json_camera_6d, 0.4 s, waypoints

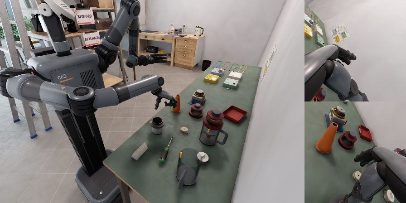R 81 31 882, 0 83 56, 98 -12 18, 96, tips 17 -10 123, 29 104 124, 6 105 125, -13 40 66. L 46 -292 931, 64 27 -72, -76 34 -55, 96, tips 17 13 122, 29 -106 123, 6 -107 125, -18 -107 121. Camera 686, 0 -83 -56
{"right": {"position": [0.081, 0.031, 0.882], "rotation": [-0.216, -0.544, 0.811, 0.976, -0.123, 0.178], "gripper": 0.096, "thumb": [0.017, -0.010, 0.123], "index": [0.029, 0.104, 0.124], "middle": [0.006, 0.105, 0.125], "ring": [-0.013, 0.040, 0.066]}, "left": {"position": [0.046, -0.292, 0.931], "rotation": [-0.098, -0.899, -0.428, -0.762, 0.344, -0.549], "gripper": 0.096, "thumb": [0.017, 0.013, 0.122], "index": [0.029, -0.106, 0.123], "middle": [0.006, -0.107, 0.125], "ring": [-0.018, -0.107, 0.121]}}

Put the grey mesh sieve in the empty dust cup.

{"right": {"position": [0.043, 0.069, 0.826], "rotation": [-0.250, -0.546, 0.800, 0.968, -0.140, 0.207], "gripper": 0.093, "thumb": [0.017, -0.008, 0.124], "index": [0.029, 0.102, 0.125], "middle": [0.006, 0.102, 0.125], "ring": [-0.013, 0.040, 0.066]}, "left": {"position": [0.045, -0.292, 0.930], "rotation": [-0.098, -0.898, -0.429, -0.762, 0.345, -0.548], "gripper": 0.096, "thumb": [0.017, 0.013, 0.122], "index": [0.029, -0.106, 0.124], "middle": [0.006, -0.107, 0.125], "ring": [-0.018, -0.107, 0.121]}}
